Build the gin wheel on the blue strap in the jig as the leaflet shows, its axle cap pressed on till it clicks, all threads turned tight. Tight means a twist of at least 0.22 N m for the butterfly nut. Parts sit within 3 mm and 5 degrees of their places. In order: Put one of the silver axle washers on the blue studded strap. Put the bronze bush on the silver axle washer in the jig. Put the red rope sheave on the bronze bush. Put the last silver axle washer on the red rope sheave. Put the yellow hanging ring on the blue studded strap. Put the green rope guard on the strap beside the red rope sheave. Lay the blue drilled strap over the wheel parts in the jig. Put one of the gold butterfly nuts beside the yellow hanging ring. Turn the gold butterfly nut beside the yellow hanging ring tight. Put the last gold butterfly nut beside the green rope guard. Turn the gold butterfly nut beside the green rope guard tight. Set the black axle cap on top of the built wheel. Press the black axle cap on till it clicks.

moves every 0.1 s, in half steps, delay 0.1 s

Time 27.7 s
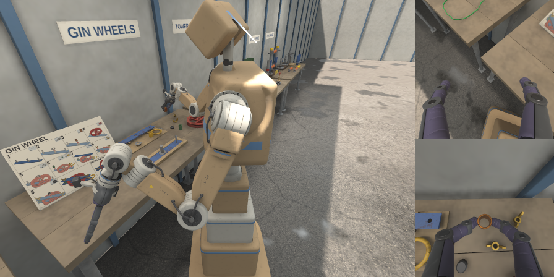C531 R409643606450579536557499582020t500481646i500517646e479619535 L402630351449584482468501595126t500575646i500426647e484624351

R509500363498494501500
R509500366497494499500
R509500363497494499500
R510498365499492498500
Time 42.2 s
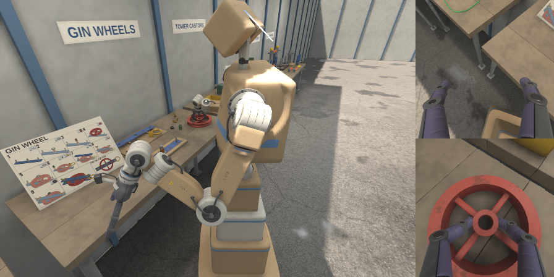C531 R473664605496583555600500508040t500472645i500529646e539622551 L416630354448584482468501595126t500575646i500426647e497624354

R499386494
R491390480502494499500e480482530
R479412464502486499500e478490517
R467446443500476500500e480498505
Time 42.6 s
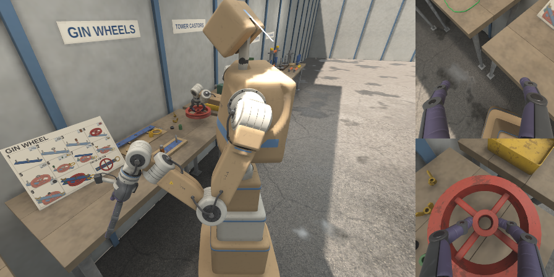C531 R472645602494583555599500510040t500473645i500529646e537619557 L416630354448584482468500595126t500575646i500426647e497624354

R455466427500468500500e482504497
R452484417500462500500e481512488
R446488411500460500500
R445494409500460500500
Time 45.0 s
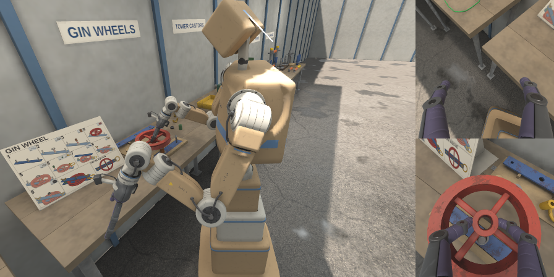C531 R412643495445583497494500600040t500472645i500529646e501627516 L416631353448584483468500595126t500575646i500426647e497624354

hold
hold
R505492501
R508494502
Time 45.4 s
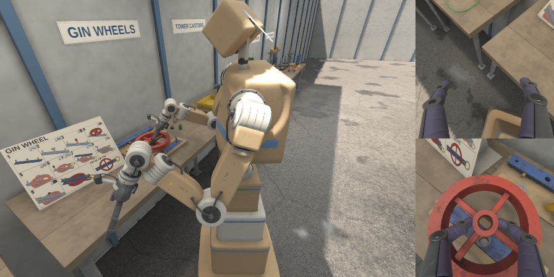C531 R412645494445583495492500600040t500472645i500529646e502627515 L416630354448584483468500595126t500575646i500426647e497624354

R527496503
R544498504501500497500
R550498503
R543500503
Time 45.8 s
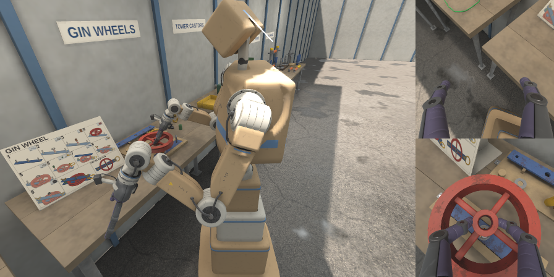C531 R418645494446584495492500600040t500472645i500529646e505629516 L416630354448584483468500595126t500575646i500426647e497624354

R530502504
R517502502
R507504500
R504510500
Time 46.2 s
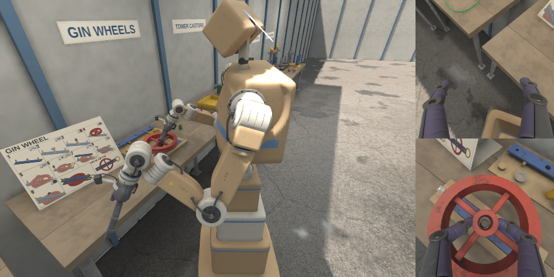C531 R423647494446584496491500600040t500472645i500529646e510630519 L416630354449584483468500595126t500575646i500426647e497624354

R504514500
R504516500
R503512501500498500500
R503510501
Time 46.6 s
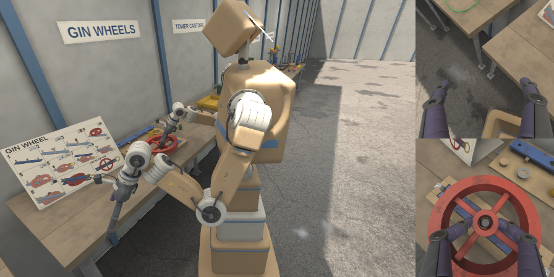C531 R423651494446584496491500600040t500472645i500529646e512631519 L416630354448584483468500595126t500575646i500426647e497624354

R503506501
R504502500
R504500500
R504500500
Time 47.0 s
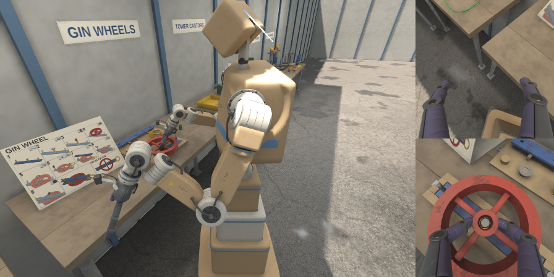C531 R423654494447584495491500600040t500472645i500529646e513631519 L416630354448584483468500595126t500575646i500426647e497624354

R503498501
hold
hold
hold
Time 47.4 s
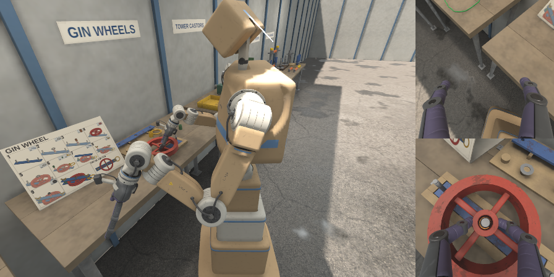C531 R423655494447584495491500600040t500472645i500529646e513631519 L416630354448584483468500595126t500575646i500426647e497624354

hold
hold
R504494502
hold
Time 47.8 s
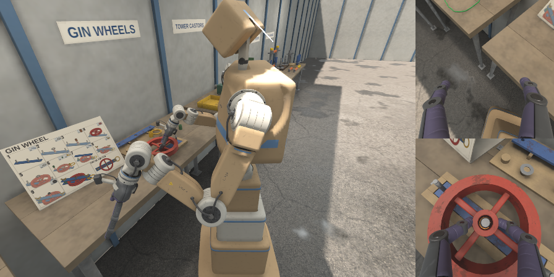C531 R423655494447584495491500600040t500472645i500529646e513631519 L416630354448584483468500595126t500575646i500426647e497624354

hold
hold
hold
R503504501
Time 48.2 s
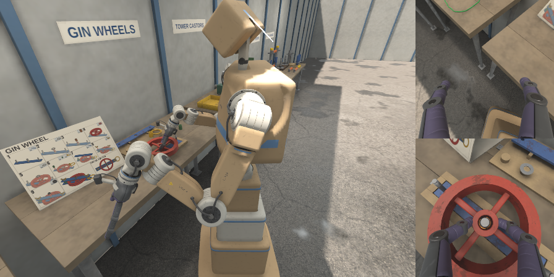C531 R423655495447584495491500600040t500472645i500529646e514631519 L416630354448584483468500595126t500575646i500426647e497624354

R503516501
R503524501
R503526501t500523492i500465486
R503516501t500508498i500487497
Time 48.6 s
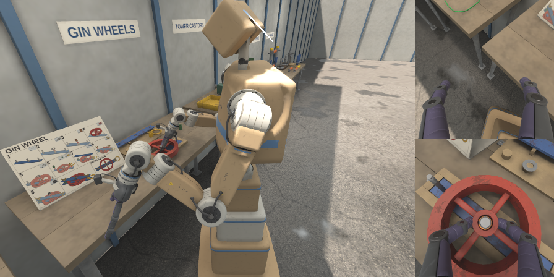C531 R422660495447584495491500600040t500472645i500529646e515631519 L416630354448584483468500595126t500575646i500426647e497624354

R503502501t500499500i500501500
Rt500497500i500503500
Rt500496500i500504500
Rt500492500i500507500
Ri500505500
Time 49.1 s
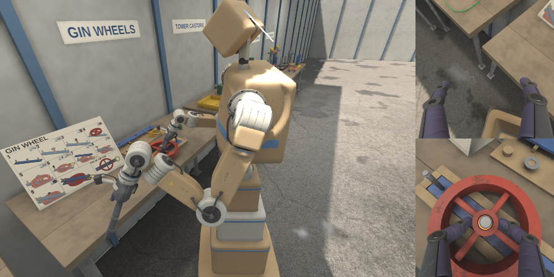C531 R422661495446584495491500600047t500469646i500532647e515631520 L416630353448584483468500595126t500575646i500426647e497624354

Rt500496500
hold
hold
R503476501
R501452502
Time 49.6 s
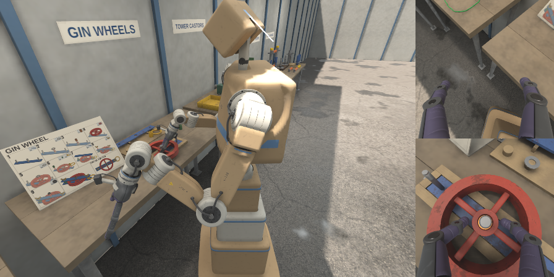C531 R422661495446584495491500600058t500463646i500537647e515632519 L416630353448584483468500595126t500575646i500426647e497624354

R498432504
R491428508500502500500
R472442519500504500500
R450464534499506503500t500506500i500494500
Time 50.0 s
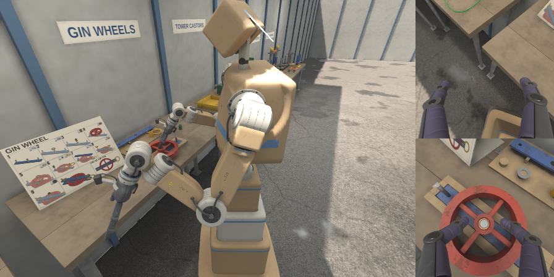C531 R422650495446584495491500600058t500463646i500537647e511631518 L416630353448584483468500595126t500575646i500426647e497624354

R429484546500508504500t500503500i500495499
R416492555501512506500t500513498i500481496
R406496561500512507500t500505500i500495500
R404498562500510507500t500504501i500498501
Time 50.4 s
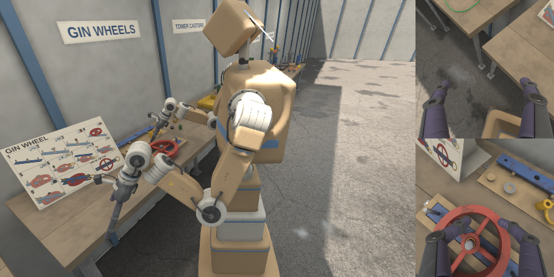C531 R408646504444583498497500600044t500469645i500529645e501627515 L416630353448584483468500595126t500575646i500426647e497624354

R404498562501508509500t500508499i500489498e433460509
R406498561501508509500t500500501i500500501
R421502555500506507500t500498500i500503501
R437508543501506506500t500496501
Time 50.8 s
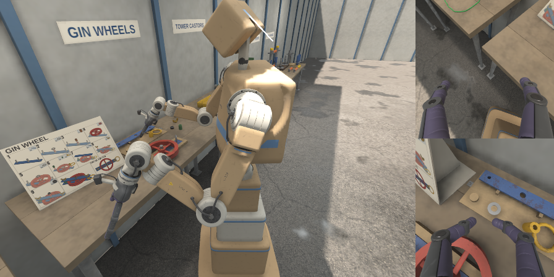C531 R388646516441581502503500600028t500476645i500520645e488619516 L416630353448584483468500595126t500575646i500426647e497624354

R460522528
R480532516
R495526507
hold
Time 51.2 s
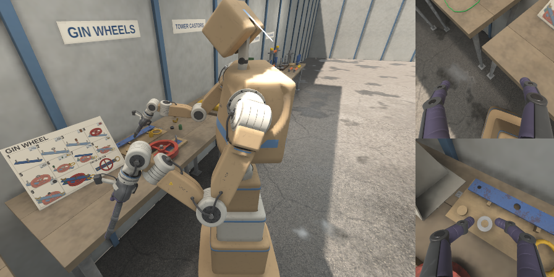C531 R378650522439579503505500600038t500472646i500527647e481614517 L416630354448584483468500595126t500575646i500426647e498624354

hold
hold
R501514502
R502530503
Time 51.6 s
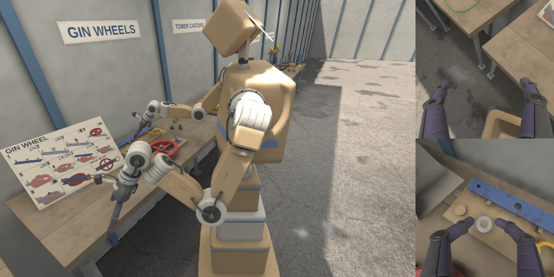C531 R378652523439579504505500600038t500472646i500527647e481614518 L416630354448584483468500595126t500575646i500426647e498624354

R504540502
R504542502
R503540501
R503534501
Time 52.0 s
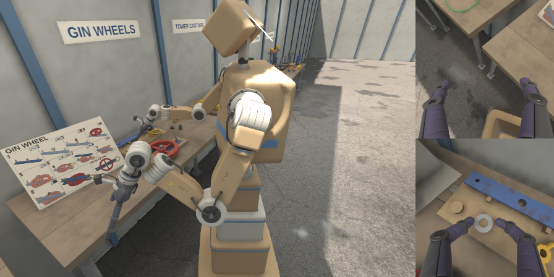C531 R378659523439579504505500600038t500472646i500527647e482615518 L416630354448584483468500595126t500575646i500426647e498624354

R503518498
hold
R503498501
Rt500505500i500495500
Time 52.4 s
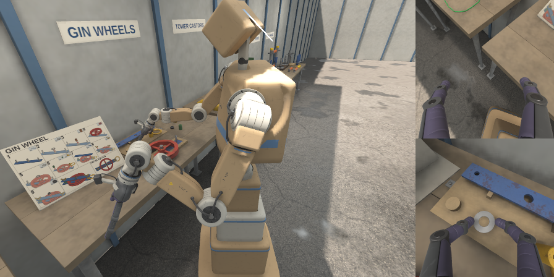C531 R378665523439579504505500600038t500472646i500527647e482615517 L416630354448584483468500595126t500575646i500426647e498624354

hold
Rt500505500i500495500
Rt500505500i500495500
Rt500505500i500495500
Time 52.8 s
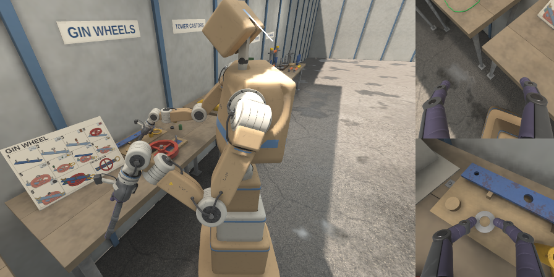C531 R378665523439579504505500600029t500477646i500523647e482615517 L416630354448584483468500595126t500575646i500426647e498624354

Rt500505500i500498500
Rt500503499i500496499
Rt500506498i500490497
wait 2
Rt500505498i500491497
R503496501t500503499i500494498
hold
Ri500494498
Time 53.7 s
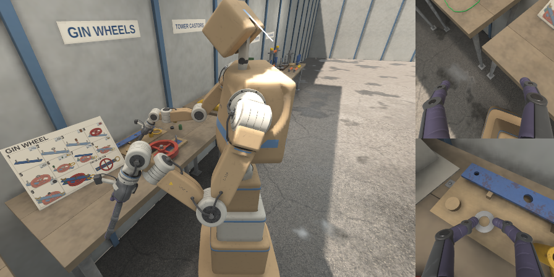C531 R378665523439579504505500600026t500480646i500522647e482615517 L416630354448584483468500595126t500575646i500426647e497624354

R502494499
R502490499
R503472501
R504450500
R508428498
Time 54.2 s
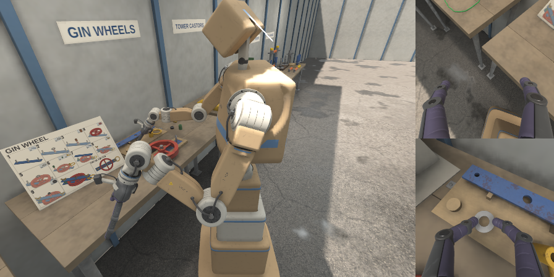C531 R377662523439579504505500600026t500480647i500522647e482615517 L416630354448584483468500595126t500575646i500426647e498624354

R516416491
R535428477
R556450461500502500500
R575474445500504500500t500504498i500493498
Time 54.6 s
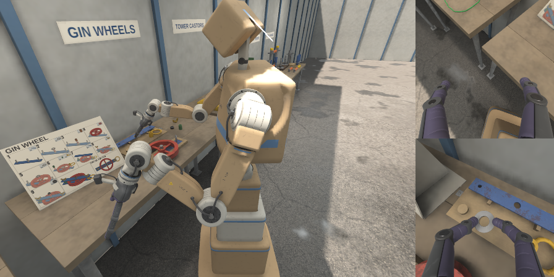C531 R381648521439579504505500600026t500480647i500522647e484616516 L416630354448584483468500595126t500575646i500426647e498624354

R587490436t500505498i500492498
R595498429i500491497
R599498427t500506498
R587500436
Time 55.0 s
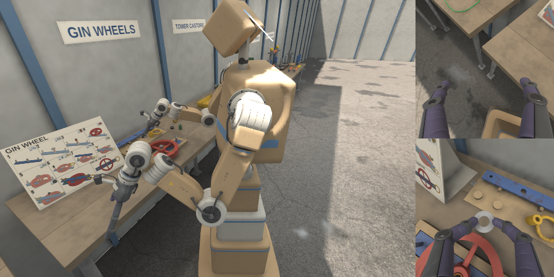C531 R397645508438579505507499600026t500479646i500522647e495624519 L416630353449584483468500595126t500575646i500426647e497624354

R576502447
R551512464
R533518477
R516516488t500505498i500492497
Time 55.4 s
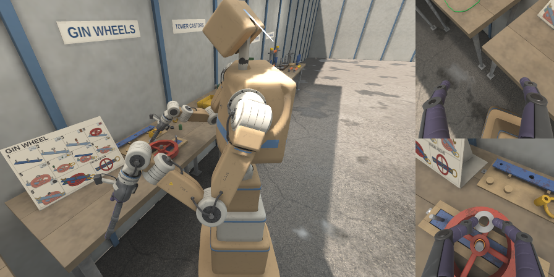C531 R412646497438579505507499600026t500479646i500522647e500625529 L416630354448584483468500595126t500575646i500426647e497624354

R508504498t500504499i500494498
hold
hold
R522500499
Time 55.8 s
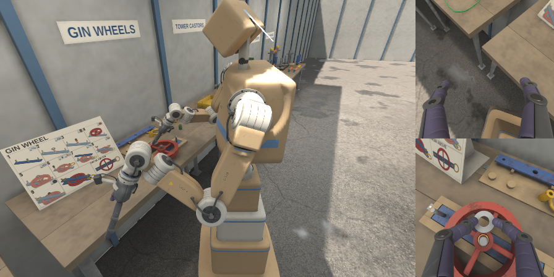C531 R414648496439579505507500600026t500479646i500522647e501625530 L416630354448584483468500595126t500575646i500426647e497624354

R542504497
R547506498
R538506499e517502522
R527506498e515504510
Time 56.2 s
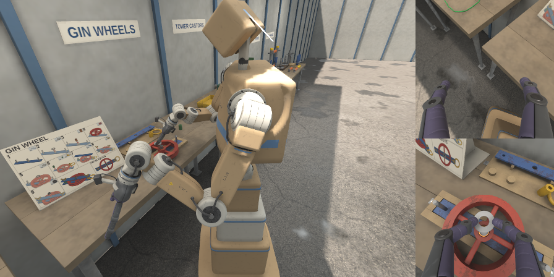C531 R420649495439579505507500600026t500479646i500522647e502624536 L416630353448584483468500595126t500575646i500426647e497624354

R515506498e510504501
R507506500e505502497
R503508501e504502495
R503506501e501502495
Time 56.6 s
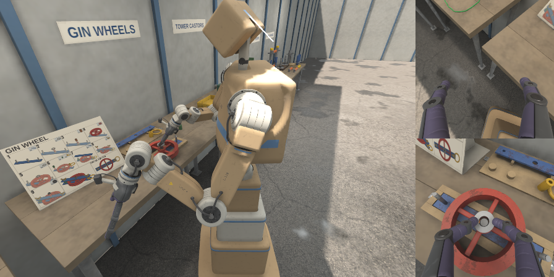C531 R423650495439579505507500600026t500479646i500522647e505624538 L416630354448584483468500595126t500575646i500426647e497624354

R504506500
R503504501
R503504501
hold
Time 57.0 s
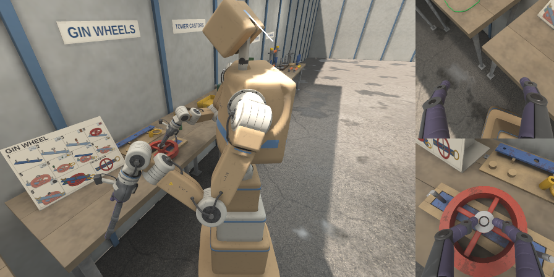C531 R424652495439579505507500600026t500479646i500522647e505624538 L416630354448584483468500595126t500575646i500426647e497624354

hold
hold
R502510499
R502524499
